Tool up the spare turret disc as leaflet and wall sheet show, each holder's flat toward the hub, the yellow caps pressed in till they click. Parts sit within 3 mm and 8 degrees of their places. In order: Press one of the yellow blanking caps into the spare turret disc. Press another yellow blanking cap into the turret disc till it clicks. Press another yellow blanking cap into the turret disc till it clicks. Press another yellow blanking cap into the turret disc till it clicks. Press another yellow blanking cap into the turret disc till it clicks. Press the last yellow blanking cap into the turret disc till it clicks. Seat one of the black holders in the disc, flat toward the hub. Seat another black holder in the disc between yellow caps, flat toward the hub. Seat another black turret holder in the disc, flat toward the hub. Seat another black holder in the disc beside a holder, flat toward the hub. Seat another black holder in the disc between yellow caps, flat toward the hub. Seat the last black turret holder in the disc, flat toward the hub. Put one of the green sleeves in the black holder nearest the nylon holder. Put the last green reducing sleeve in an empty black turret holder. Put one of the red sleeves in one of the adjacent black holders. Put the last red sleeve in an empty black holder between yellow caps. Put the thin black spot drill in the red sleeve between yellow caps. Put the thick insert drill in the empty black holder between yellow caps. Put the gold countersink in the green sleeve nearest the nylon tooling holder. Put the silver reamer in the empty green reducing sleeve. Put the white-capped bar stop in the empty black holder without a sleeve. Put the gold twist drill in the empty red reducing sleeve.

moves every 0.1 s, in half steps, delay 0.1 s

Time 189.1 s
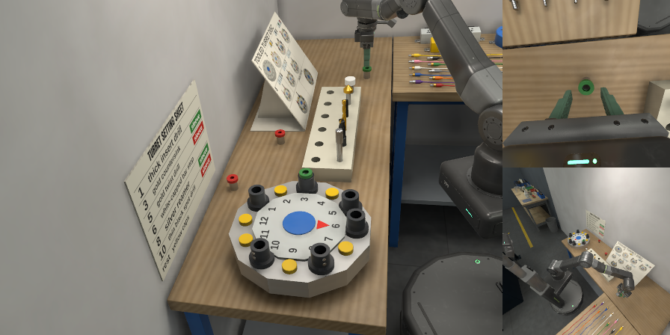C537 R583710672500600500477500403052e604620586

R502504498
R502520498
R502532498
R500532498
R500522498500500502466
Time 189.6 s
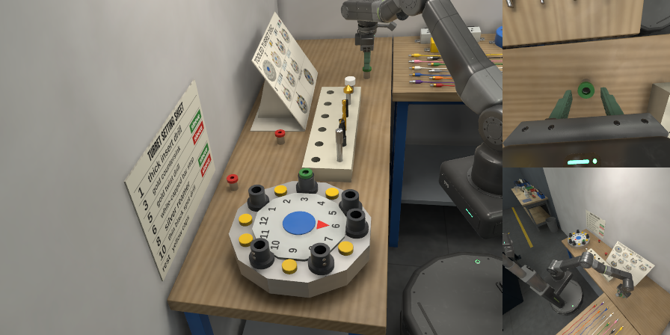C537 R583716671500600500477500403052e604622587

R500510498
R502504498
hold
hold
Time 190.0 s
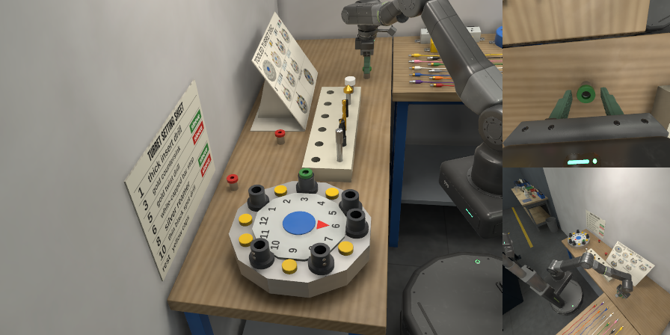C537 R583717671499600500477500403046e604623588

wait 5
R500498498
hold
hold
R500490498
R499478496
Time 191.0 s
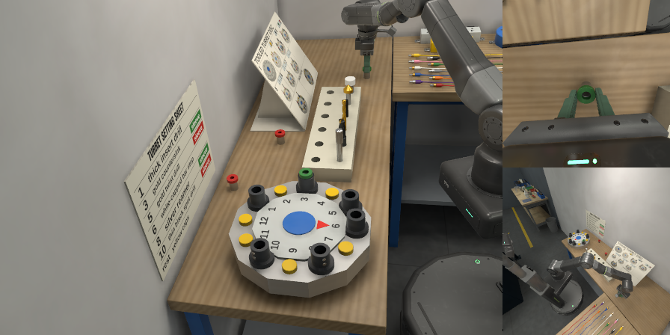C537 R583717671499600500477500403033e604623588

R498452492
R496430482498500500500
R491416463
R485414442498500500500
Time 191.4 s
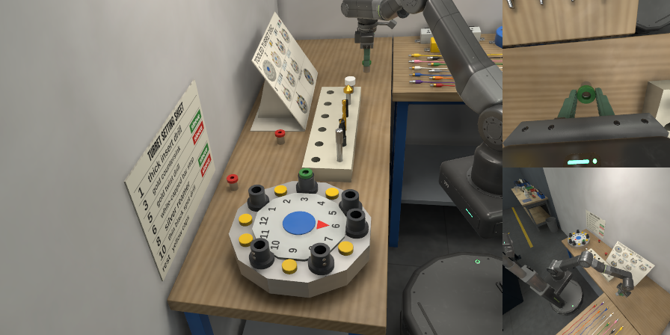C537 R582706669499600499477499403033e605615582

R479424425
R476436415498500500500
R474448405496500501500
R471456402
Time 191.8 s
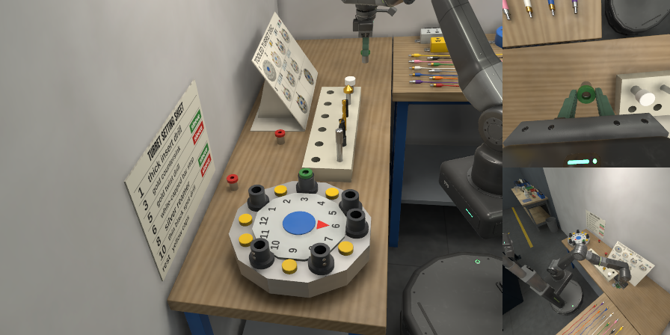C537 R577689649499600498477498403033e606600567

R471464400
R470468398496500501500
R470474396
R470478396496500501500
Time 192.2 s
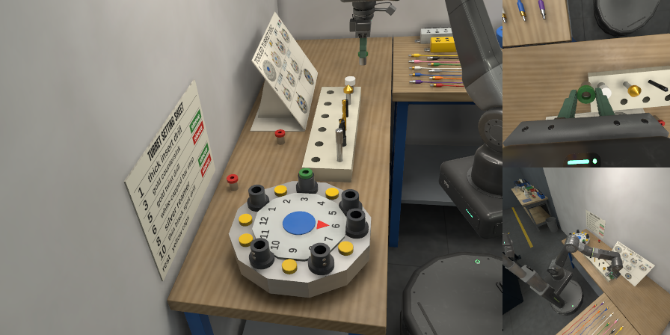C537 R571683630498600497477496403033e608590551

R469480394
R471482394
R471484394496500501500
R470486396
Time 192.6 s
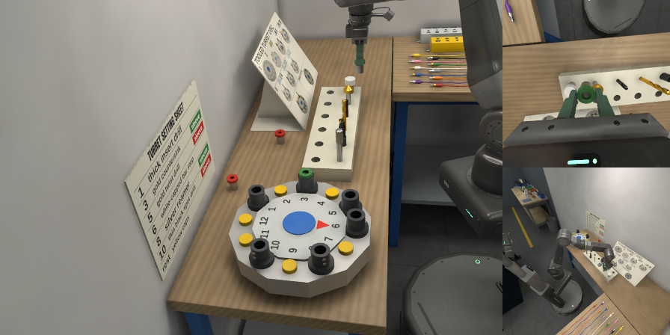C537 R563679604498600495477494403033e611583536

R470486396
R469486394496500501500
R469486394
R469486394496500501500
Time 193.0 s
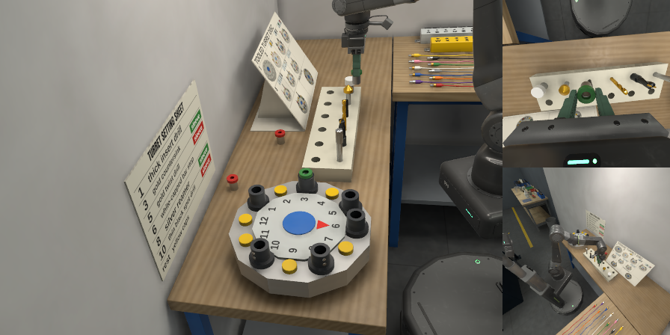C537 R557677584498600493477493403033e616579524

R469486394
R469486394
R469486394496500501500
R469486394
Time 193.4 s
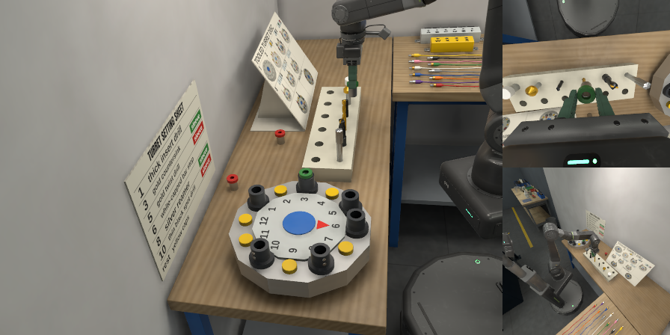C537 R550674560498600492477492403033e620576515

R470486396496500501500
R469486394
R469486394497500503500
R469488394
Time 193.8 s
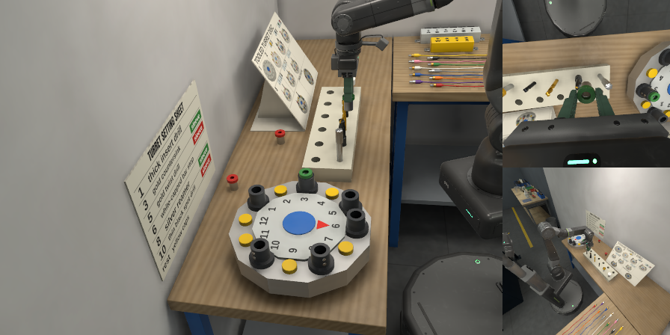C537 R544671537497600490477490403033e624575509

R469488394496500501500
R468486395496500501500
R468486397496500501500
R468486395496500501500
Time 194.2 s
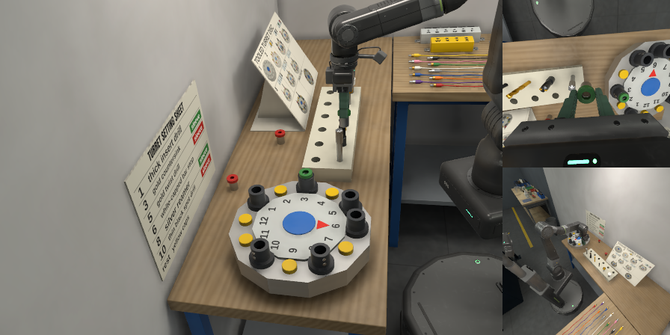C537 R536668511497599488477488404033e623576505

R468486395496500501500
R468486395
R469488394496500501500
R469488394
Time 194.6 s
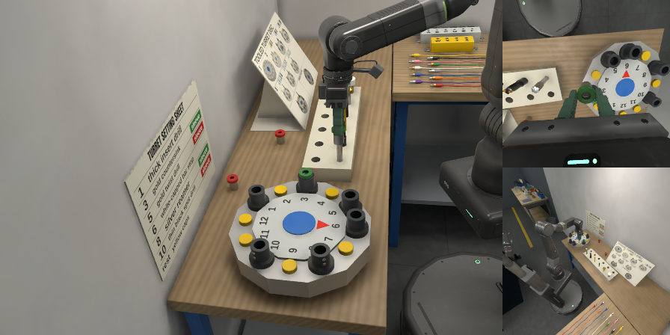C537 R530666491496599487477487404033e619577500

R468490397496500501500
R468490395497500503500
R468494395497500503500
R468500395496500501500
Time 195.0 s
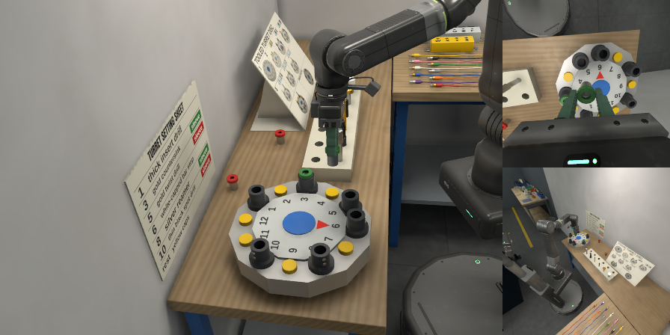C537 R522664465495599485477485404033e612579493

R468506397496500501500
R468512397496500501500
R469524400496500501500
R470538406496500501500
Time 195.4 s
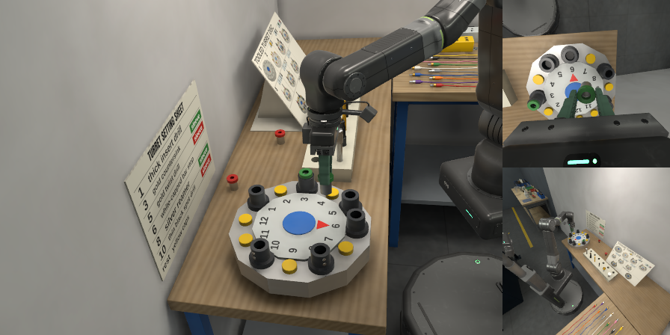C537 R516667444496599484477483404033e602584482

R476554421497500503500
R483564442
R491560469
R495546489498500500500
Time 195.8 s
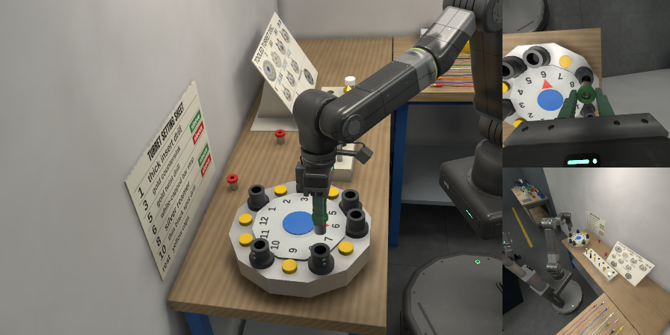C537 R511679429495598483477482404033e594590473

R500524498
hold
hold
hold
